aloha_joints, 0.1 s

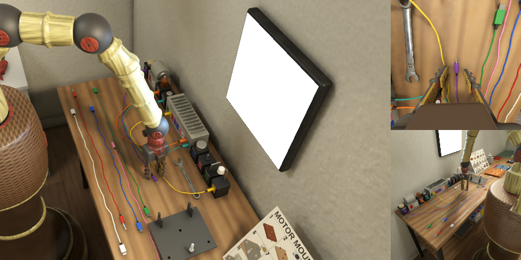R joints 23 42 37 78 0 22 59, 566 -223 26, 0 0 -100, -99 -16 0, 39. Torso joints 397. Base. Camera 199 -1050 1290, 37 57 -73, 90 -42 12
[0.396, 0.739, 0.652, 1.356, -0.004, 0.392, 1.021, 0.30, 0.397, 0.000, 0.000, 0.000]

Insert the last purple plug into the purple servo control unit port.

[0.398, 0.753, 0.656, 1.348, 0.000, 0.379, 1.016, 0.16, 0.397, 0.000, 0.000, 0.000]
